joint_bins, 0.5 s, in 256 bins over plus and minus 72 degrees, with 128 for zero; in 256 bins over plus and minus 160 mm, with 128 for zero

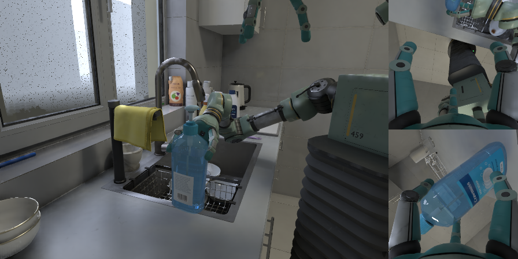R joints 44 44 -28 119 80 -72 -91, 584 -161 392, 68 59 -42, -73 52 -45, 115, tips 0 -51 153, 71 41 147, -49 41 151. L joints 142 -15 -117 30 -96 154 -109, 450 -68 686, 0 0 -100, 0 -100 0, 142, tips 0 82 147, 71 -41 147, -71 -41 147. Torso joints 325. Camera 799 368 635, -38 -88 -28, -92 39 2

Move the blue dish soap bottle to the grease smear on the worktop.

124 121 127 122 118 130 126 179 128 128 128 128 128 128 128 128 128 128 128 128 128 128 128 128 255 128 128 128 128 128 128 128 128 128 128
